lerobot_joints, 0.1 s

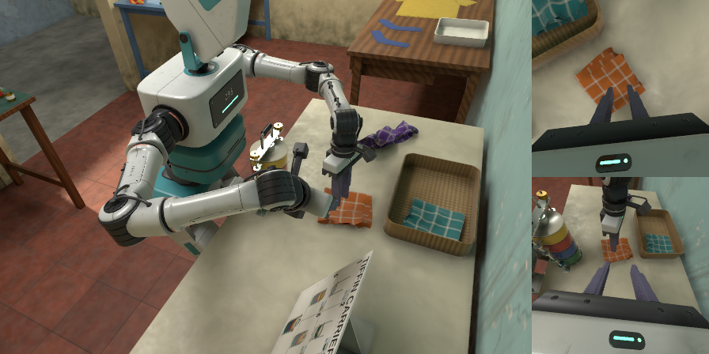R joints 101 65 -85 88 -50 77 -54, 506 -237 228, 14 69 -71, 98 -20 0, 49. L joints 88 -1 -83 64 85 -92 46, 514 -57 70, 4 -4 -100, -32 -95 3, 32. Torso joints 284. Base. Camera 661 -837 855, -33 67 -66, 92 39 -6
{"right_j1.pos": 100.6, "right_j2.pos": 65.0, "right_j3.pos": -85.5, "right_j4.pos": 88.2, "right_j5.pos": -49.8, "right_j6.pos": 77.2, "right_j7.pos": -54.0, "right_grip.pos": 38, "left_j1.pos": 88.5, "left_j2.pos": -1.2, "left_j3.pos": -83.3, "left_j4.pos": 63.9, "left_j5.pos": 84.8, "left_j6.pos": -92.4, "left_j7.pos": 46.0, "left_grip.pos": 25, "t1.pos": 283.6, "forward.pos": 0.0, "left.pos": 0.0, "turn_left.pos": 0.0}

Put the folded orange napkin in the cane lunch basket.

{"right_j1.pos": 100.6, "right_j2.pos": 65.0, "right_j3.pos": -85.5, "right_j4.pos": 88.2, "right_j5.pos": -49.9, "right_j6.pos": 77.2, "right_j7.pos": -54.0, "right_grip.pos": 38, "left_j1.pos": 88.1, "left_j2.pos": -0.3, "left_j3.pos": -83.4, "left_j4.pos": 66.1, "left_j5.pos": 84.6, "left_j6.pos": -92.6, "left_j7.pos": 39.9, "left_grip.pos": 25, "t1.pos": 283.6, "forward.pos": 0.0, "left.pos": 0.0, "turn_left.pos": 0.0}
